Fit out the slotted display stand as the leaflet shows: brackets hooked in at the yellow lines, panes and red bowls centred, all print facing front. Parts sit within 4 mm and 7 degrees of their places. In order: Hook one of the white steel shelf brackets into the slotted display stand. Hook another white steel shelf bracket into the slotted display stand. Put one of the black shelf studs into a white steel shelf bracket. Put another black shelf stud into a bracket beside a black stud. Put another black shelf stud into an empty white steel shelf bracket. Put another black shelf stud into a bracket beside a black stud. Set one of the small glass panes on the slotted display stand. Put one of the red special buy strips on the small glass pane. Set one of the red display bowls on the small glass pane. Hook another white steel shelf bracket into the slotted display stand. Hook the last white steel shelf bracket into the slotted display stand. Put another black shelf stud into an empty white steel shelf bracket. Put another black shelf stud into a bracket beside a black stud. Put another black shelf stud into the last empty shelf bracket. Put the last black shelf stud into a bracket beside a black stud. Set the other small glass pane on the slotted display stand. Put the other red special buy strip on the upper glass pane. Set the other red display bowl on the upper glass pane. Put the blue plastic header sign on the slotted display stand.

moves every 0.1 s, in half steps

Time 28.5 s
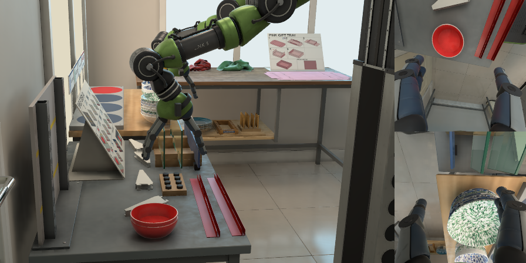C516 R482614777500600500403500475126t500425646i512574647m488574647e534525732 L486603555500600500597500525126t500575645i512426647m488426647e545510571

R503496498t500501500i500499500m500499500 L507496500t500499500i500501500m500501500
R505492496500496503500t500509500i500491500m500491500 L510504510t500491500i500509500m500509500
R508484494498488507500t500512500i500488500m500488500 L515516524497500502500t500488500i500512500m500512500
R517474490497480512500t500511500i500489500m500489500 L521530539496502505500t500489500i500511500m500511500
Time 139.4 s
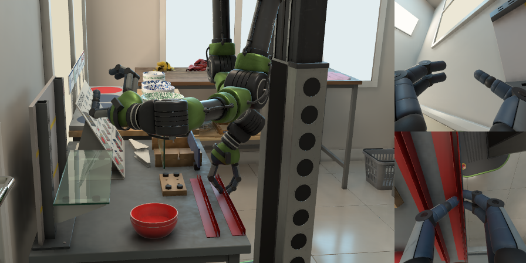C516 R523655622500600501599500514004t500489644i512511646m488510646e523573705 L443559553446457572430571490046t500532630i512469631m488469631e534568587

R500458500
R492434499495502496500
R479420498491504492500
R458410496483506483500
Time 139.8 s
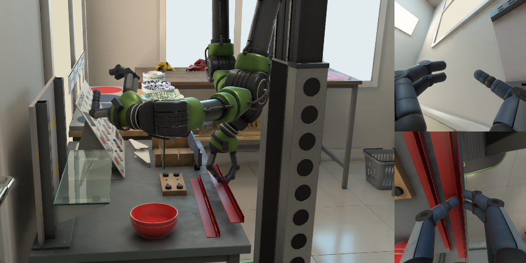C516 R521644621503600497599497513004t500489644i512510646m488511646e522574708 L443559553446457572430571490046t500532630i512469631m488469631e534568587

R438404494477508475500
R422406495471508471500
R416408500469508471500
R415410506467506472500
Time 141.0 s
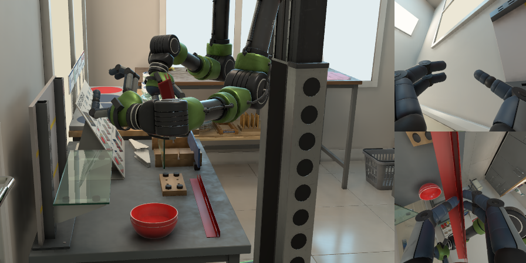C516 R483593620548568445587458525004t500489644i512511646m488510646e521575722 L443559553446457572430571490046t500532630i512469631m488469631e534568587

R432402465468494474500
R423414453473496470500
R414426444479498468500
R410438435485498466500
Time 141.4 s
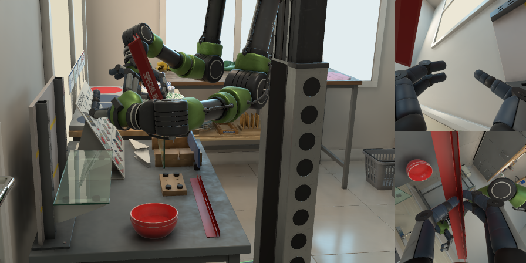C516 R470577611561549437578447534004t500489644i512511646m488510646e509573710 L443559553446457572430571490046t500532630i512469631m488469631e534568587

R408448429491498464500
R409458423495500464500
R409462420498500464500
R411464416498500464500
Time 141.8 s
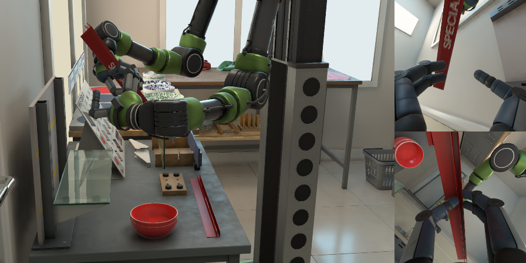C516 R454570596571532437563432536004t500489644i512511646m488510646e490566695 L443559553446457572430571490046t500532630i512469631m488469631e534568587

R413466415498500464500t500516492i500484493m500485493
R425468416499500466500
R442474421500500470500
R477482432500502480500
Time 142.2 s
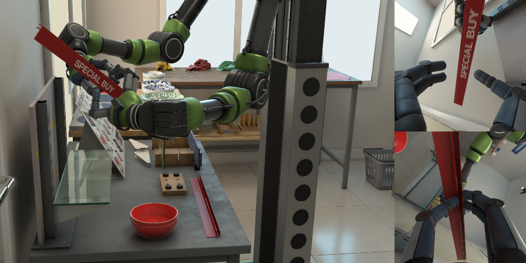C516 R442565583576518437549421537004t500489644i512511646m488510646e473552681 L443559553446457572430571490046t500532630i512469631m488469631e534568587

R507494445501502487500
R531500457
R536504468
R527502480
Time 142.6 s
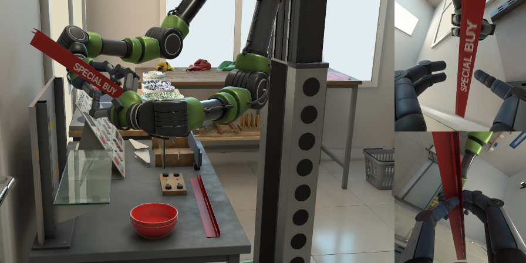C516 R445564573576513437544418537004t500489644i512511646m488510646e472548675 L443559553446457572430571490046t500532630i512469631m488469631e534568587

hold
hold
R502498503
hold
